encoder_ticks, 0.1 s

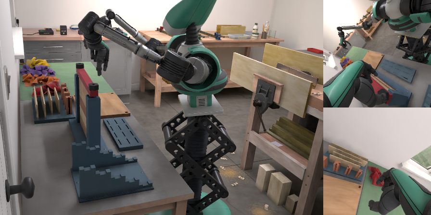R joints 72 60 -28 87 66 -91 11, 572 -407 332, 0 3 -100, 100 2 0, 31, tips 15 15 124, 15 78 125, 7 43 74, -10 40 66, -22 39 59. L joints 126 63 -96 81 138 -103 -72, 448 295 384, 1 -1 -100, 23 97 0, 34, tips 16 -13 124, 15 -81 125, 6 -44 73, -10 -39 64, -21 -39 58. Torso joints 242. Base. Camera 330 1589 737, -9 -93 -36, -100 7 6
2866,2730,1724,3037,2794,1018,2174,31,15,15,124,15,78,125,7,43,74,-10,40,66,-22,39,59,3484,2766,956,2972,3620,881,1224,34,16,-13,124,15,-81,125,6,-44,73,-10,-39,64,-21,-39,58,242,0,0,2048

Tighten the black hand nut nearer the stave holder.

2870,2729,1724,3036,2793,1016,2173,31,15,14,124,15,78,125,7,43,74,-10,40,65,-21,39,59,3544,2849,962,3098,3650,872,1300,34,16,-13,124,15,-81,125,6,-43,74,-10,-39,66,-21,-39,59,241,0,0,2048
